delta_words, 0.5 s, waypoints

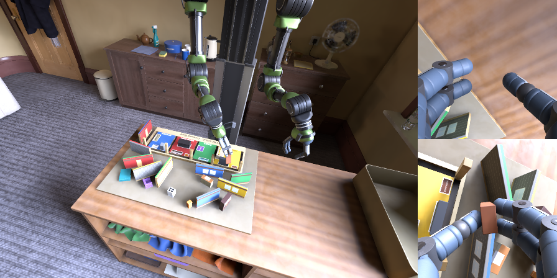R 143 658 633, 46 81 -36, 7 -44 -89, 9, tips 0 -12 145, 12 14 147, -12 14 147. L 438 620 612, 0 100 0, 64 0 -77, 30, tips 0 24 145, 12 -23 147, -12 -23 147. Base. Camera 825, 6 68 73, 100 -8 0

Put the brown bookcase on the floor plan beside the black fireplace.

R right 58 down 66 away 26 tipaway 22 cw 21 tipleft 3 close 9t500511496i500492497m500490496 L right 0 tipaway 0 open 1t500500501i500500500m500500500 B499500500
